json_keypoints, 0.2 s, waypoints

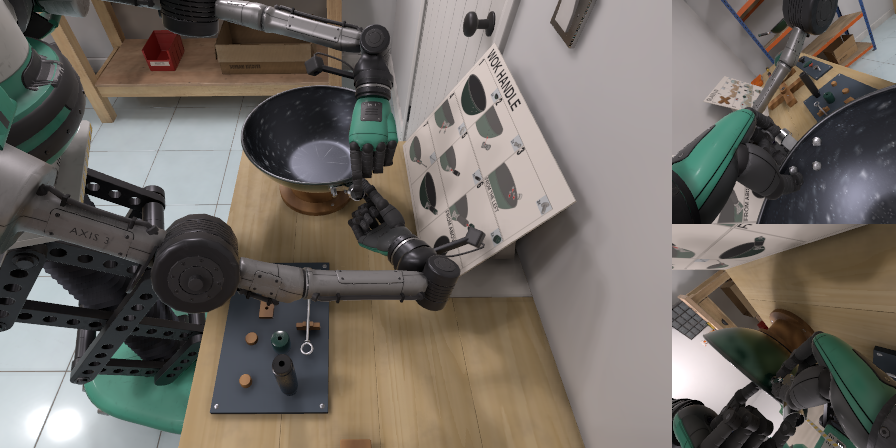R 528 -147 133, -25 87 43, 1 45 -90, 0, tips 15 35 125, 16 56 125, 7 44 69, -10 42 62, -21 41 56. L 518 -148 154, -10 -26 -96, 34 90 -28, 31, tips 17 -15 124, 16 -78 125, 6 -45 63, -10 -43 56, -22 -42 51. Base. Camera 341 -604 646, 17 60 -78, 96 -29 -1
{"right": {"points": [558.5, -251.4, 81.5, 528.1, -151.7, 141.8, 528.4, -142.8, 123.9], "thumb": [15.0, 35.4, 124.7], "index": [16.4, 56.0, 125.5], "middle": [6.7, 44.4, 68.6], "ring": [-9.9, 41.6, 62.1], "little": [-21.3, 40.8, 56.1]}, "left": {"points": [530.7, -116.8, 269.5, 527.0, -125.2, 147.1, 509.4, -171.3, 161.6], "thumb": [17.2, -14.9, 124.3], "index": [15.8, -77.8, 125.0], "middle": [6.1, -44.7, 62.7], "ring": [-10.0, -43.3, 55.7], "little": [-21.8, -41.7, 50.7]}, "base": [0.0, 0.0, 0.000]}

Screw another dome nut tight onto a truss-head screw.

{"right": {"points": [558.9, -251.9, 81.3, 528.5, -153.5, 144.1, 528.8, -142.1, 121.2], "thumb": [15.3, 31.8, 125.0], "index": [15.4, 61.0, 125.5], "middle": [6.7, 44.3, 67.8], "ring": [-9.9, 41.5, 61.3], "little": [-21.7, 40.8, 56.2]}, "left": {"points": [530.9, -117.4, 268.5, 524.8, -132.4, 148.2, 512.1, -165.3, 158.6], "thumb": [16.3, -34.8, 121.2], "index": [16.8, -64.6, 123.9], "middle": [6.1, -44.2, 63.5], "ring": [-10.1, -43.6, 55.5], "little": [-21.4, -41.7, 50.7]}, "base": [0.1, 0.2, 0.000]}
